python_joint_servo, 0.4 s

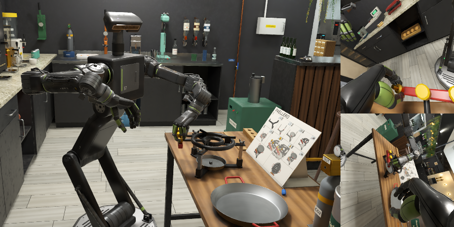R joints 69 96 -61 100 132 -67 -90, 403 -427 313, 42 2 -91, 15 98 9, 27, tips 15 26 125, 21 68 126, 4 68 125, -13 69 122, -27 70 109. L joints 77 10 -82 71 107 -71 -61, 454 -80 171, 1 0 -100, 44 90 0, 16, tips 16 -29 124, 24 -60 125, 7 -61 125, -10 -41 57, -22 -41 51. Torso joints 458. Base. Camera 1131 -1420 734, -46 84 -28, 87 49 5
right.servo_j([1.198, 1.683, -1.070, 1.746, 2.303, -1.173, -1.564])
right.gripper.move(0.027)
right.move_thumb(0.015, 0.026, 0.125)
right.move_index(0.021, 0.068, 0.126)
right.move_middle(0.004, 0.068, 0.125)
right.move_ring(-0.013, 0.069, 0.122)
right.move_little(-0.027, 0.070, 0.109)
left.servo_j([1.339, 0.170, -1.429, 1.236, 1.874, -1.241, -1.071])
left.gripper.move(0.016)
left.move_thumb(0.016, -0.029, 0.124)
left.move_index(0.024, -0.060, 0.125)
left.move_middle(0.007, -0.061, 0.125)
left.move_ring(-0.010, -0.041, 0.057)
left.move_little(-0.022, -0.041, 0.051)
torso.move(0.458)
base.move(0.000, 0.000, 0.000)

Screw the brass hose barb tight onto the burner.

right.servo_j([1.200, 1.682, -1.066, 1.746, 2.301, -1.177, -1.558])
right.move_index(0.021, 0.069, 0.125)
left.servo_j([1.395, -0.063, -1.469, 0.825, 2.014, -1.621, -1.706])
left.gripper.move(0.021)
left.move_thumb(0.016, -0.026, 0.124)
left.move_index(0.024, -0.063, 0.125)
left.move_middle(0.006, -0.064, 0.125)
left.move_ring(-0.009, -0.041, 0.057)
left.move_little(-0.021, -0.042, 0.051)
torso.move(0.457)
